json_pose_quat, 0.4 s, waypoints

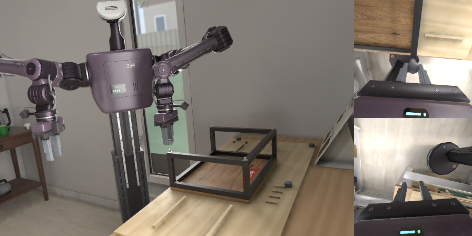R 411 -313 274, 0 0 -100, -85 52 0, 34. L 332 114 225, 0 -1 -100, 65 -76 0, 28. Base. Camera 1460 -205 564, -93 30 -21, 33 94 -9
{"right": {"position": [0.411, -0.313, 0.274], "rotation": [0.001, -0.489, 0.872, 0.000], "gripper": 0.034}, "left": {"position": [0.332, 0.114, 0.225], "rotation": [0.002, 0.939, 0.344, -0.003], "gripper": 0.028}, "base": [0.000, 0.000, 0.000]}

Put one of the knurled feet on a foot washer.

{"left": {"position": [0.331, 0.113, 0.200], "rotation": [0.003, 0.939, 0.344, -0.002], "gripper": 0.000}}
